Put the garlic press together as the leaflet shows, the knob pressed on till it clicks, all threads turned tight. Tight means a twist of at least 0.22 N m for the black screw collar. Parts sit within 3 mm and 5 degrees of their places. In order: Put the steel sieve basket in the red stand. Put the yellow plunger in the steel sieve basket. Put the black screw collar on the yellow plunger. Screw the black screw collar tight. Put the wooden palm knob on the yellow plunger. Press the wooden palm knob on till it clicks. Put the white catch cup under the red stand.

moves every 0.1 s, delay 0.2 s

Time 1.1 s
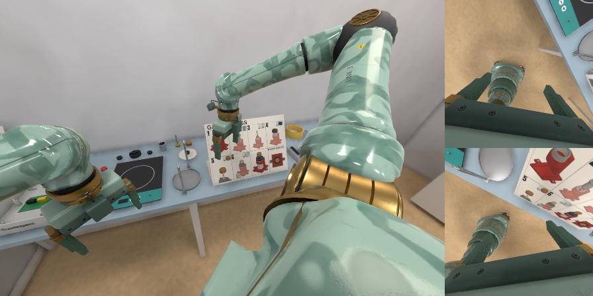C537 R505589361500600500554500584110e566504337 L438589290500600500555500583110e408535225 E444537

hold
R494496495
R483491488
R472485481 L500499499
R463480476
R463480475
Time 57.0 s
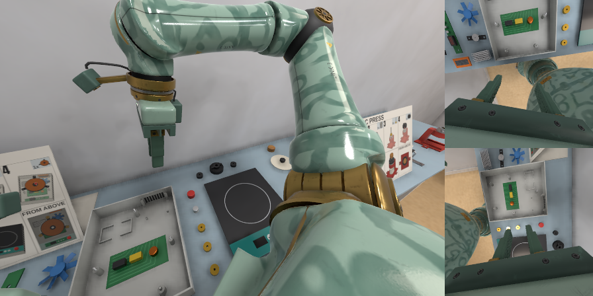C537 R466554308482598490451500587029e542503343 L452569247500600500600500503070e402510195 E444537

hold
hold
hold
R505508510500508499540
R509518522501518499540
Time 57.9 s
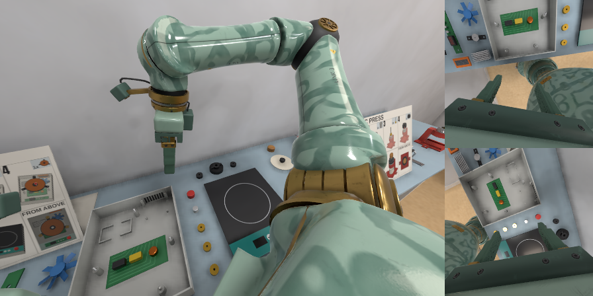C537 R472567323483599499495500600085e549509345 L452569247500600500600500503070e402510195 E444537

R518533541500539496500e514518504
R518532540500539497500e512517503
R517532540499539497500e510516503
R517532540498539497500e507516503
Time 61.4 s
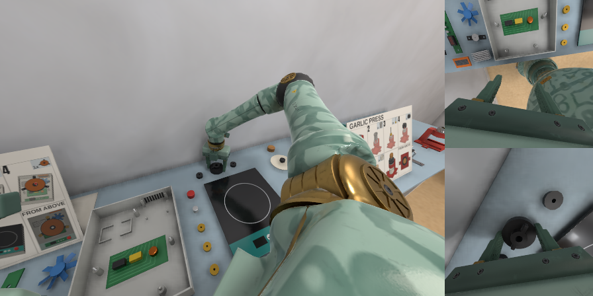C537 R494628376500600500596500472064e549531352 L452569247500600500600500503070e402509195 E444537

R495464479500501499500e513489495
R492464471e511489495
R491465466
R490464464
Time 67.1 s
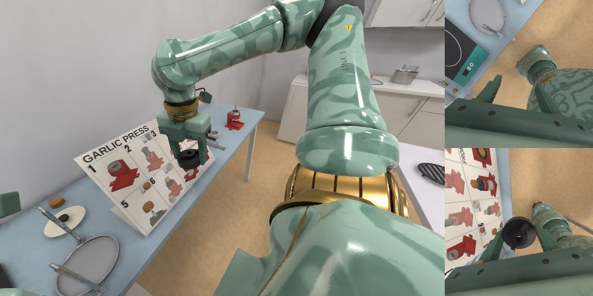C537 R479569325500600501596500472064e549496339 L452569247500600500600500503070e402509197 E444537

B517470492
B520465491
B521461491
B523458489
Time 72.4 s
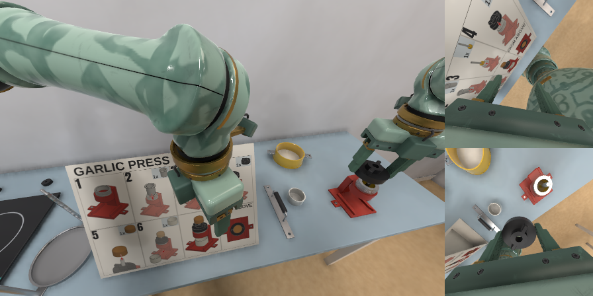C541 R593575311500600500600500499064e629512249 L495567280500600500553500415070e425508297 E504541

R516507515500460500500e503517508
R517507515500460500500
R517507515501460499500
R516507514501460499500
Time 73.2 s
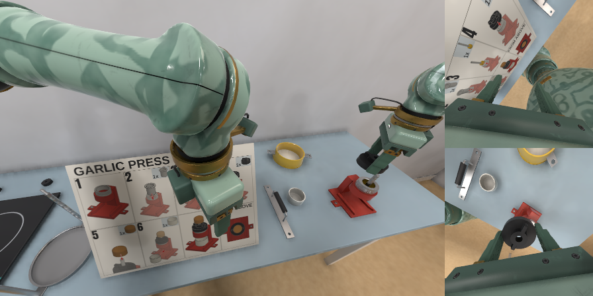C541 R606583323500600499539501592064e630522255 L495567280500600500553500415070e425508297 E504541

R501510500e499499502
R500504499
hold
hold
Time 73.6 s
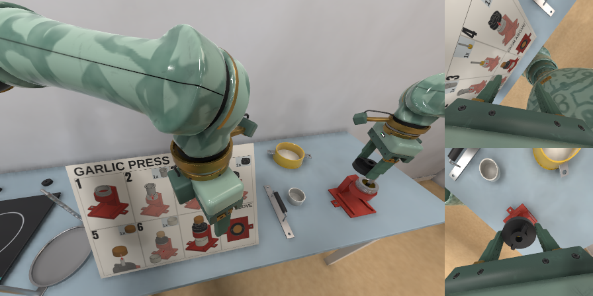C541 R607588324500600500529500596064e630523256 L495567280500600500553500415070e425508297 E504541

hold
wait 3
R507500497
R514500495
R517500493
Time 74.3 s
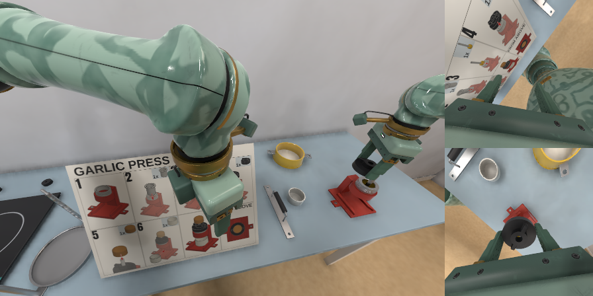C541 R609588323500600500529500596064e630523255 L495567280500600500553500415070e425508297 E504541

R517501493
R513502495
R508503497
R504505498
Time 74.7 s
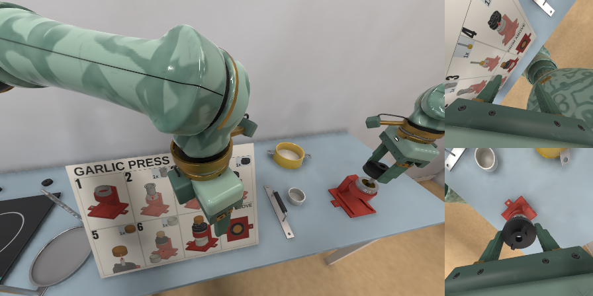C541 R615589321500600500529500596064e632525251 L495567280500600500553500415070e425508297 E504541

R501508499
R499510500
R499511500e499498501
R500512499
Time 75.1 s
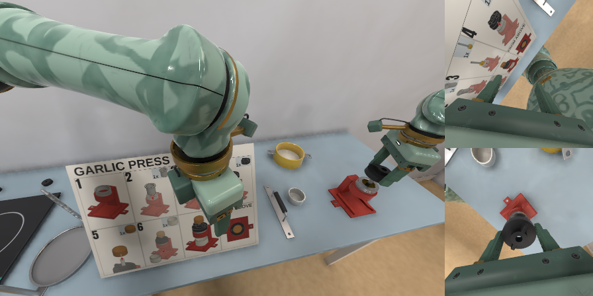C541 R616593321500600500529500596064e633526251 L495567280500600500553500415070e425508297 E504541

R499512499
R499513499
R500512500
R500510500e498499503
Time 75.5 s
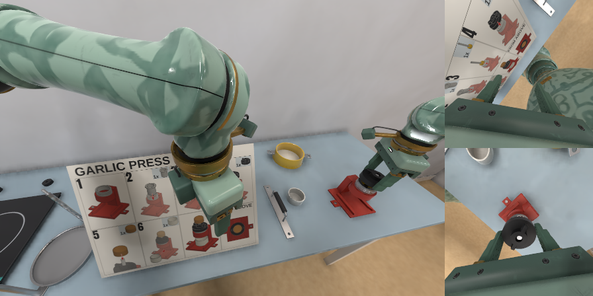C541 R616599321500600500529500596064e632527252 L495568281500600500553500415070e425508297 E504541

R500506500e498495502
hold
hold
R500499500
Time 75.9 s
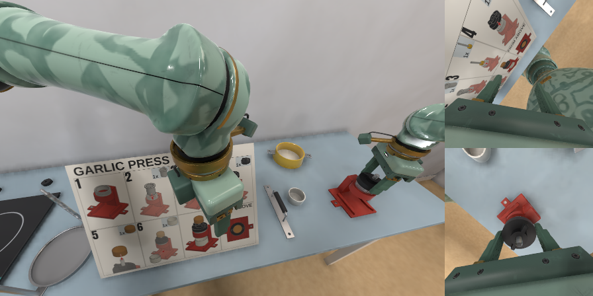C541 R616601320500600500529500596064e632526253 L495567280500600500553500415070e425508297 E504541

hold
R500499500500503500500
R500500500500522500500
R500501500500542500500
R500502500500550500500
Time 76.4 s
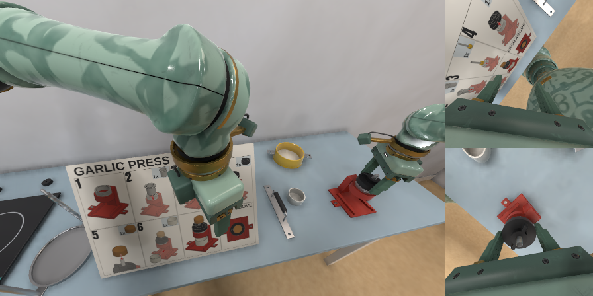C541 R616601321500600500542500591064e632525253 L495567280500600500553500415070e425508297 E504541

R500502500500551501500
R499502499500551501500
R499501499500551500500
R499501499500551501500
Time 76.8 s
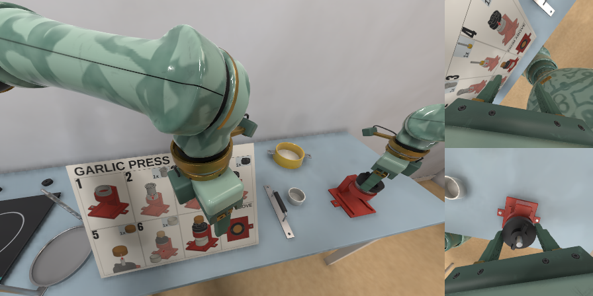C541 R616601321500600500590500544064e630521255 L495567280500600500553500415070e425508297 E504541

R499501499500551501500
R499501499500551501500
R498501499500551501500
R498501499500551501500
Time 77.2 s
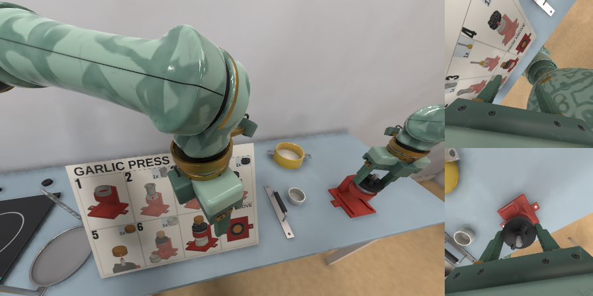C541 R616601321501600501591500458064e627515256 L495567280500600500553500415070e425508297 E504541

R498501500500551501500
R497501500500551501500
R497501500500551501500
R497501500501551502500
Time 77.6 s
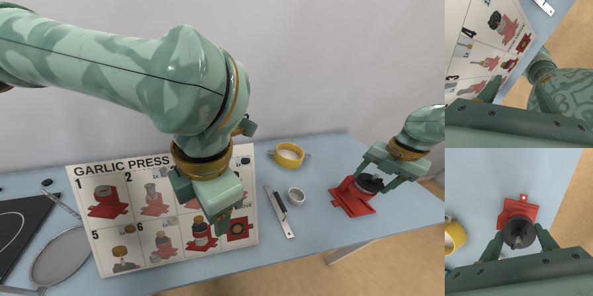C541 R616601321501600500535500406064e622508260 L495567280500600500553500415070e425508297 E504541

R497501500501552501500
R497501501500551501500
R497501501500551501500
R497501501501551501500
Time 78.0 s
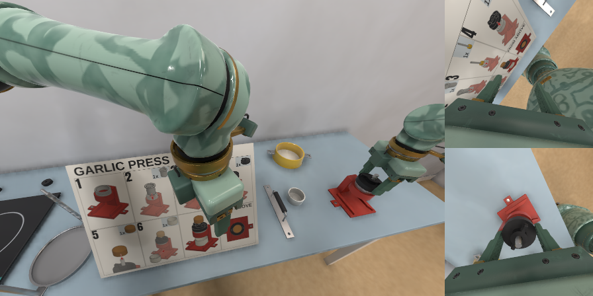C541 R616602320500600500458500409064e615502264 L495567280500600500553500415070e425508298 E504541

R497501501500548500500
R498501502500530500500
hold
hold
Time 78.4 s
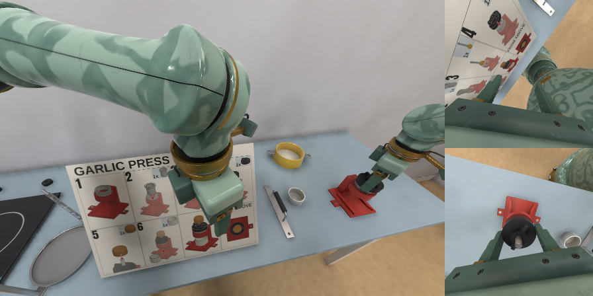C541 R616602320501600499412500453064e608498268 L495567280500600500553500415070e425508297 E504541

hold
R500500500500500500500
hold
hold
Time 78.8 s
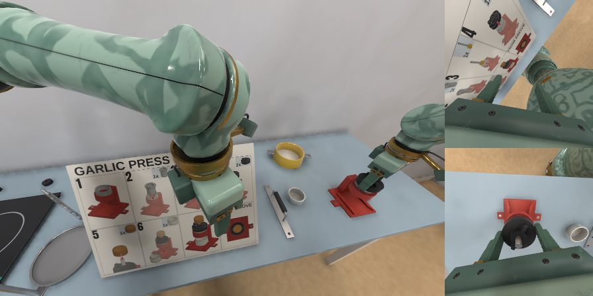C541 R616602320501600499411500455064e608497268 L495567280500600500553500415070e425508297 E504541

hold
R500500500500500500500
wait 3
R499500501500499500516
R498501502501498501500e506504498
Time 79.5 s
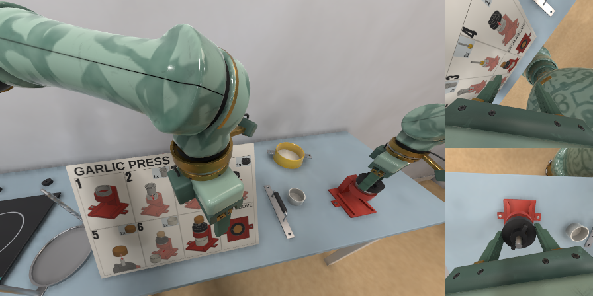C541 R616602320501600499411500455065e608497268 L495567280500600500553500415070e425508297 E504541

R498501501501496501500e509505495
R500500499500491500500e511506493
R499500499500474500500e523516487
R500499499500458500500e529522483
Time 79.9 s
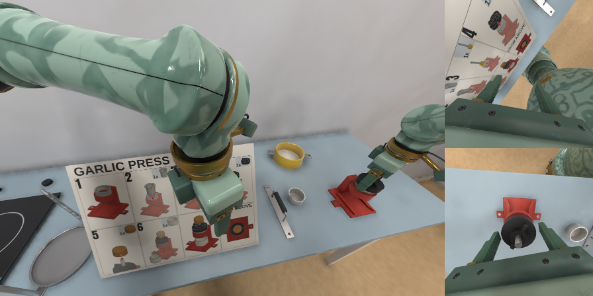C541 R616602320500600500414500449080e611499266 L495567280500600500553500415070e425508297 E504541

R501499499500452500500
R501499500500450499500
R499500500500450499500
R499500499500450500500
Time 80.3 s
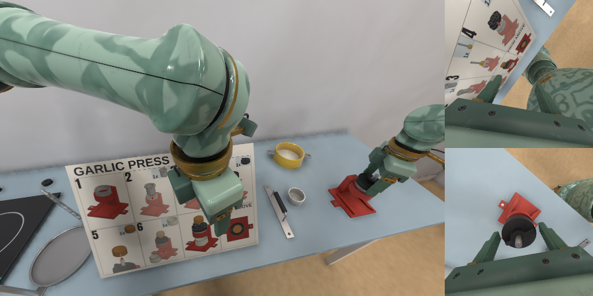C541 R616602321501600500477500403080e621507260 L495567280500600500553500415070e425508297 E504541

R500500499500451500500
R500500499500451500500
R500500500500450500500
R500500500500450500500e509516494
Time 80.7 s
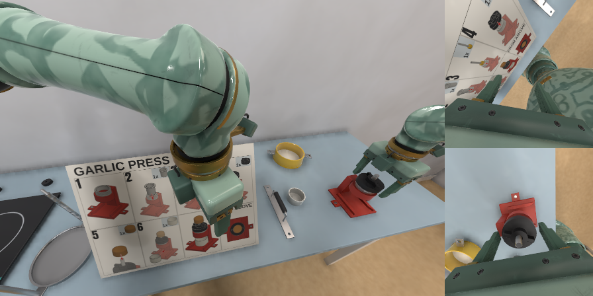C541 R616602320500600500542500409080e626513257 L495567280500600500553500415070e425508297 E504541

R500499500500450500500
R500500499500450500500
R499499499500450500500
R499500499500451500500
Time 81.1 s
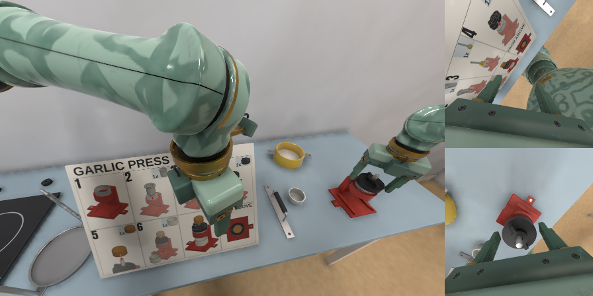C541 R616602320500600500594500465080e629519255 L495567280500600500553500415070e425507297 E504541

R500500500500451500500
R500500500501450500500
R500499500501450500500
R500499499500450499500
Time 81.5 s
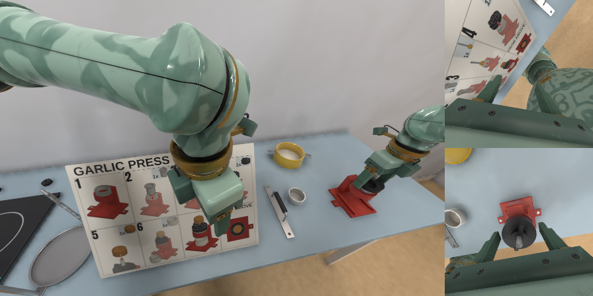C541 R616602320499600500592501540080e631523254 L495567280500600500553500415070e425507297 E504541

R500500499500450499500
R499500500500450500500
R499499500500450500500
R500499499501450500500
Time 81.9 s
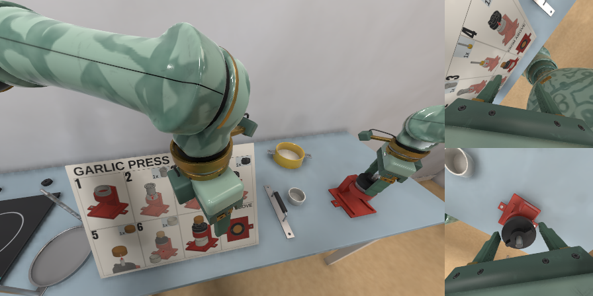C541 R616602320500600500538501593080e632525253 L495567280500600500553500415070e425507297 E504541

R500500499501450500500
R500500500500450499500e499497500
R500499500500450499500
R500499500500454500500
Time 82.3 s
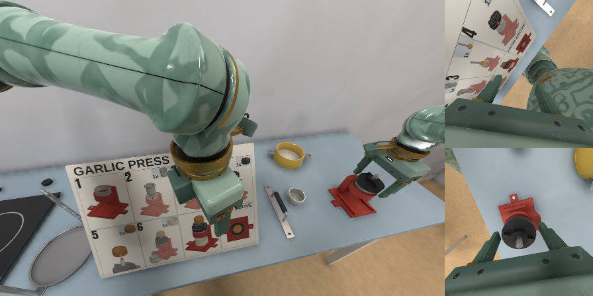C541 R616602321500600500454500589080e632526253 L495567280500600500553500415070e425508297 E504541

R500500499500472500500
R500500499501490500500
hold
hold
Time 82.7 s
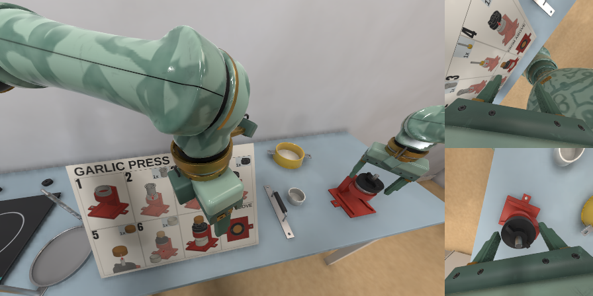C541 R616602320500600500426500567080e632527253 L495567280500600500553500415070e425508297 E504541

hold
hold
R499499500
hold
R499500500
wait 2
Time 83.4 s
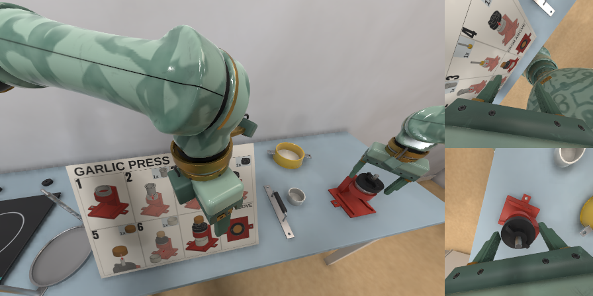C541 R616602321500600500426500567080e632527253 L495567280500600500553500415070e425508297 E504541

hold
R500499500500500500477
hold
hold
hold
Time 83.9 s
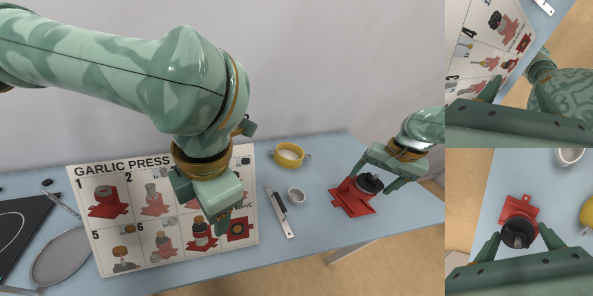C541 R616602321500600500426500567064e632527253 L494567280500600500553500415070e425508297 E504541

R498499500500512500500
R498499500500534501500
R498499500500548501500
R498499500500552501500
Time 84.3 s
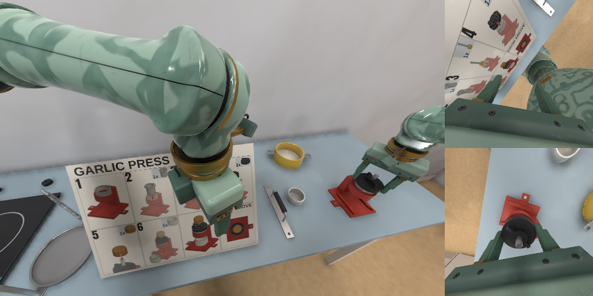C541 R616602321500600500452501588064e631526254 L494567280500600500553500415070e425508297 E504541

R498499500500552501500
R498499501500553501500
R498499501500553500500
R498499501500553500500
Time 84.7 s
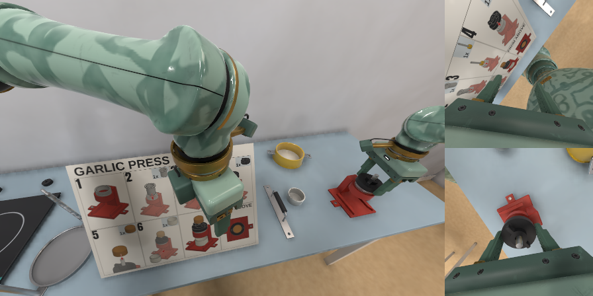C541 R616602321500600499520501598064e630521255 L494567280500600500553500415070e425508297 E504541

R498499501500553501500e496491502
R498499501501553501500
R498499501501553500500
R498499501500553500500
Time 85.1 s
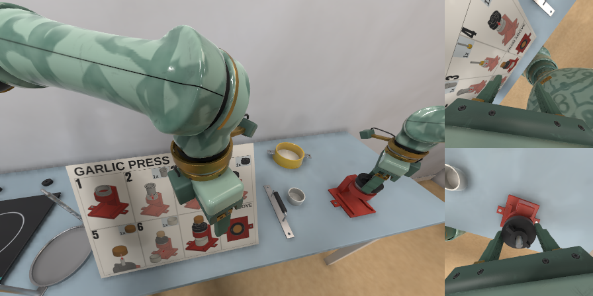C541 R616602320500600500584500554064e628517256 L495567280500600500553500415070e425508297 E504541

R498499501500552501500
R498499501500552501500
R498499501500553501500
R498499501501553501500e492490505
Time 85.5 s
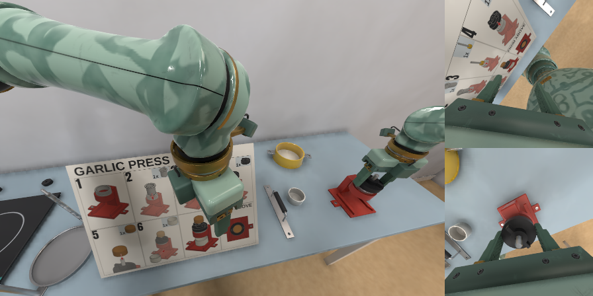C541 R616602320500600500594500467063e624510259 L495567280500600500553500415070e425508297 E504541

R498499501501553501500e498497501
R498499501501553501500e499500502
R498499501501553501500e500501501
R498499501501553501500e501501499
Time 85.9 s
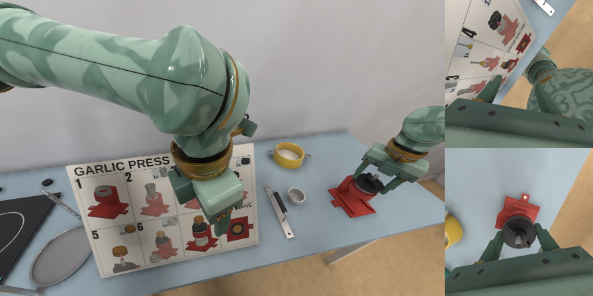C541 R616603320501600500551499414063e621508260 L494567280500600500553500415070e425508297 E504541

R499499501501553501500e502502499
R498500501501552501500e497497502
R498500501501552500500e493493504
R498500501501553500500e493493504
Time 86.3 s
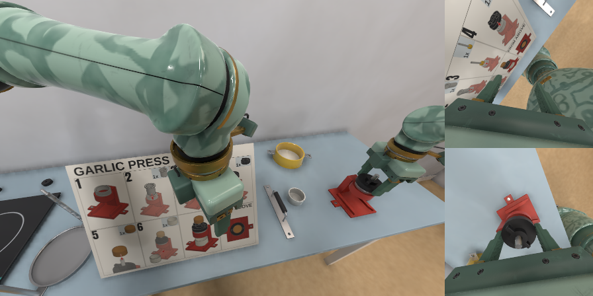C541 R616602320500600499464499407063e620507261 L494567280500600500553500415070e425508297 E504541

R498500501501553501500
R497500500500552501500e476481515
R498500501500541500500
R498500501500520500500
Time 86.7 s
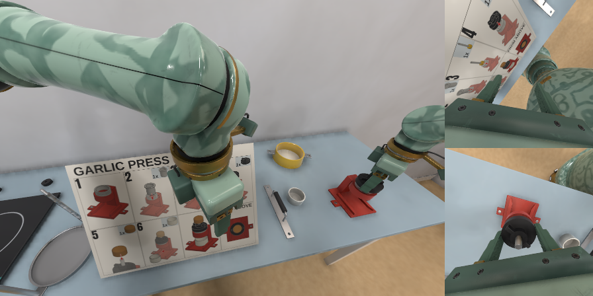C541 R616603321500600500412500452064e614502265 L494567280500600500553500415070e424508297 E504541

hold
hold
hold
R499499500500500500500
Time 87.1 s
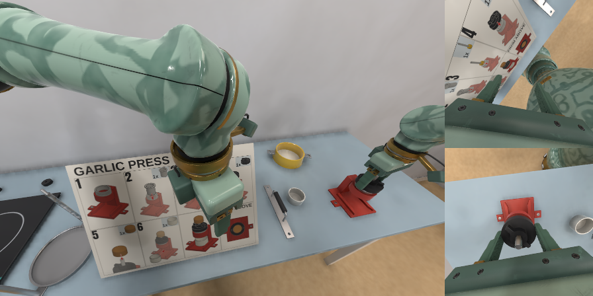C541 R616603320500600500405500468063e610499267 L495567280500600500553500415070e425508297 E504541

hold
hold
hold
R500499500
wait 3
R499499500500500500517
R498499501500499500500
R498500500500497500500
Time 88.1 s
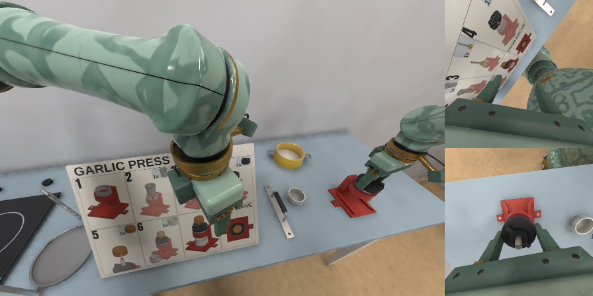C541 R616602321500600500405500468080e610499267 L495567280500600500553500415070e425508297 E504541

R499500499500495500500
R500500499500495500500
R500499500500495500500e506503496
hold
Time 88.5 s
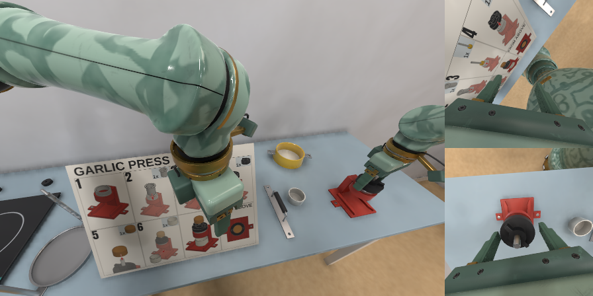C541 R616603321500600500407500462080e610499267 L495567280500600500553500415070e425508297 E504541

hold
R500500499
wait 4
R500499500500499500500e504502497
R500499500500497500500e506504496
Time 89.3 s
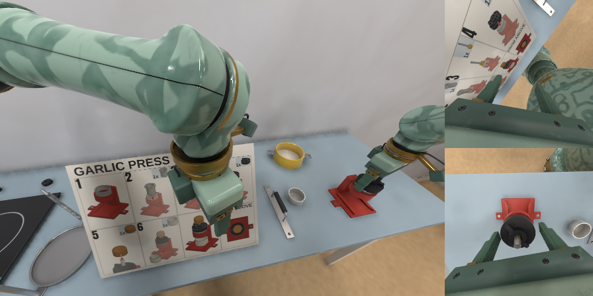C541 R616603321500600500408500460080e612500266 L495567280500600500553500415070e425508297 E504541

R500500499500495500500e506503495
R500500499501495500500e504502497
R500499500501496500500
R500499500500497500500
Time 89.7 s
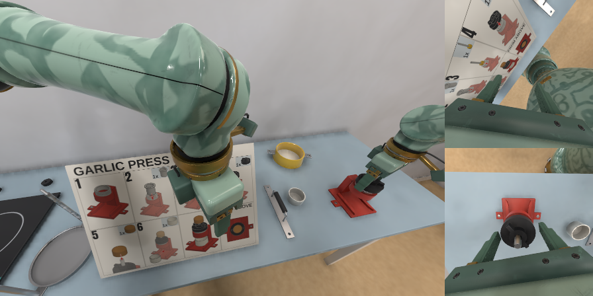C541 R616603321500600500411500455080e614501265 L495567280500600500553500415070e425508297 E504541

hold
hold
hold
hold
